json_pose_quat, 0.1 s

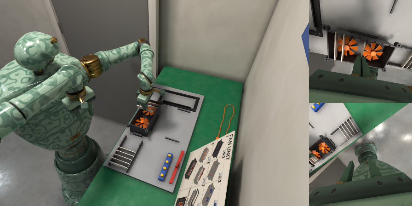R 312 30 293, 0 1 -100, -4 -100 -1, 40. L 352 340 121, -7 -3 -100, 32 -95 1, 2. Camera 887 -198 918, -46 53 -71, 76 65 -1
{"right": {"position": [0.312, 0.030, 0.293], "rotation": [0.004, -1.000, 0.022, -0.002], "gripper": 0.040}, "left": {"position": [0.352, 0.340, 0.121], "rotation": [0.011, 0.986, 0.163, -0.039], "gripper": 0.002}}

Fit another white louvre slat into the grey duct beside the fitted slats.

{"left": {"position": [0.343, 0.369, 0.116], "rotation": [0.008, 0.986, 0.163, -0.042], "gripper": 0.000}}
